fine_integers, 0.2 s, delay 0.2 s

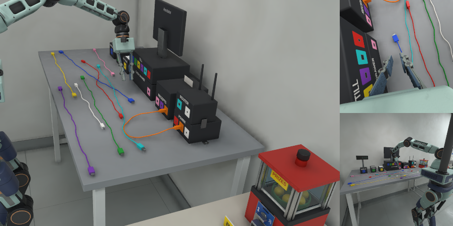R 643 120 943, 0 -44 -90, -100 0 0, 26. Base. Camera 154 -1349 1547, 40 79 -46, 91 -41 8
64256,11980,94265,19712,-19710,4529,2609,0,0,0

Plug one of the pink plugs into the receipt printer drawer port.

64277,11964,94252,19747,-19700,4520,2610,1,687,0
